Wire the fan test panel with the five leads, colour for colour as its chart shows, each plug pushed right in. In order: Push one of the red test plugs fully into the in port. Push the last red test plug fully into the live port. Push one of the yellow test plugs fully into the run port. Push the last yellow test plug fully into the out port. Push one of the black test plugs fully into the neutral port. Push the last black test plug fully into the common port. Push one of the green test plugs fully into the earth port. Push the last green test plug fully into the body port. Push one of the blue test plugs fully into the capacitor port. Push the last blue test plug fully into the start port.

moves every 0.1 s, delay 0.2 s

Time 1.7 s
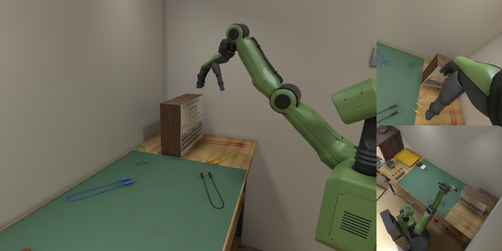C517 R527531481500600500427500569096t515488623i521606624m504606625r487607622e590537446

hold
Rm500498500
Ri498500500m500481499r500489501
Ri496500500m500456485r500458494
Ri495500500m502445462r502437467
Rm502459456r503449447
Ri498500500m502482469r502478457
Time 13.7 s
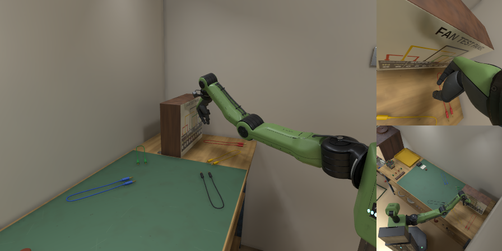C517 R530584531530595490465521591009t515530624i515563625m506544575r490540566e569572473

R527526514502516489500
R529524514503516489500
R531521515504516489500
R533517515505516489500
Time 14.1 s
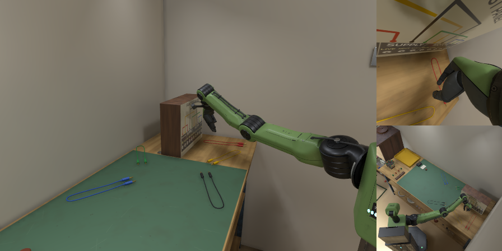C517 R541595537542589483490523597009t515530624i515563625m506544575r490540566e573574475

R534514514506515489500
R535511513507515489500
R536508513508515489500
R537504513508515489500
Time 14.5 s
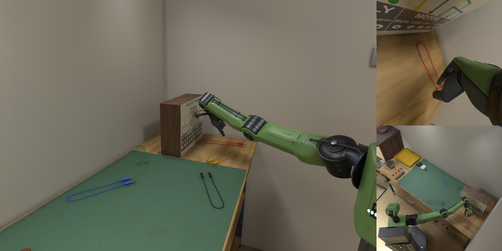C517 R555602543551583478515516598009t515530624i515563625m506544575r490540566e576575477

R537501512509515490500
R534498510509514491500
R528497508508511492500
R521496506506508494500
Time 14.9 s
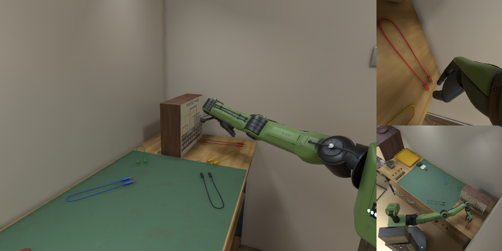C517 R570604548558578476537501593009t515530624i515563625m506544575r490540566e578574479

R511498503
hold
hold
hold
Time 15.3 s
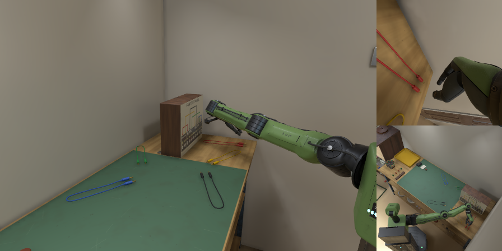C517 R578603550561575475546492589009t515530624i515563625m506544575r490540566e580573479

hold
R498505499500499497500
R497511499500497494500
R497518499499495490500
R498521499499494489500
R499524499498494488500
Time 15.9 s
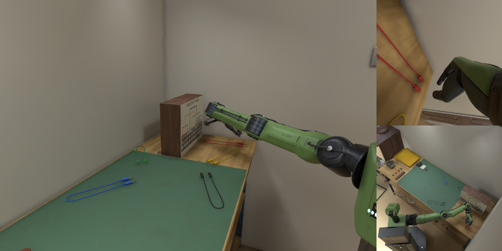C517 R577605549566572477543490590009t515530624i515563625m506544575r490540566e578577479

R501524499498494488500
R502524499498496491500
R502522499499497494500
R502517499
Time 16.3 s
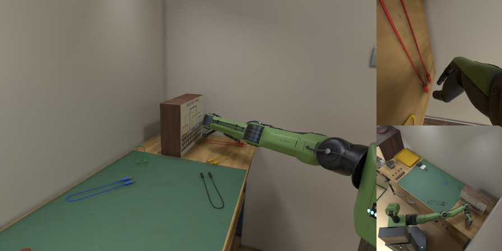C517 R577613549577560481534486593009t515530624i515563625m506544575r490540566e577583477

R501511499
R501505500
hold
Rt503499500
